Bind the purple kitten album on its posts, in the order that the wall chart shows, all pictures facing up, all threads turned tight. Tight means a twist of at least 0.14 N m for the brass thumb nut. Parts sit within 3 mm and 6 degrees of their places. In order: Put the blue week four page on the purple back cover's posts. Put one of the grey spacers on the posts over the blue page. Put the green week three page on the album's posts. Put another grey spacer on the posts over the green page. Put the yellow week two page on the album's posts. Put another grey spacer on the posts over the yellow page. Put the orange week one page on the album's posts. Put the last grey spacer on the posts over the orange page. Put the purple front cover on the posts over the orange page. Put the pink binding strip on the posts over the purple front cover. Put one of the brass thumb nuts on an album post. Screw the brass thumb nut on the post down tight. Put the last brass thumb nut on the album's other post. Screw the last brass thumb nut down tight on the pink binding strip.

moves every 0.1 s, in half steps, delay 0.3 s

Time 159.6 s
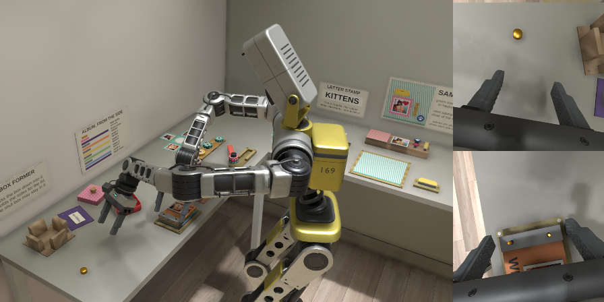C530 R453738543474587458414499551099e492666629 L407727512459583461432500573066e477661483

R507476572500504500500
R506492562
R504500537
R502502516
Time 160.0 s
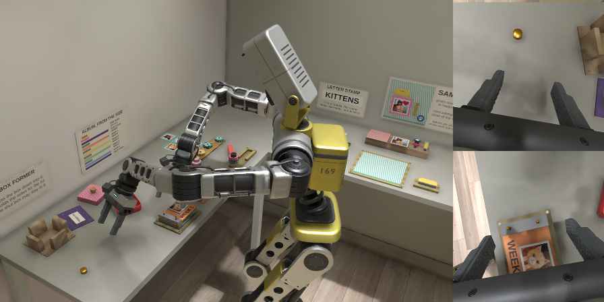C530 R455728552473587458415499552099e495659636 L407727512459583461432500573066e477661483

hold
hold
hold
R501500498498502499500
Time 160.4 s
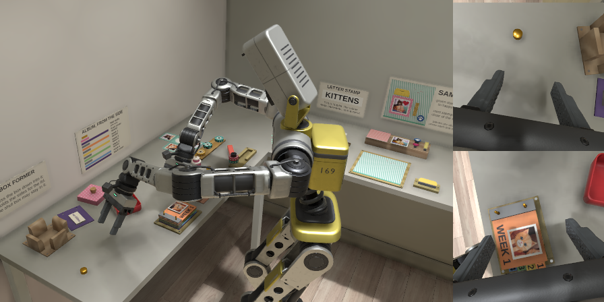C530 R455727559473587458415499553099e499658644 L407727512459583461432500573066e477661483

B500500499
R500500500500500500500 B500500493
B500500484
B500500482
B502500490
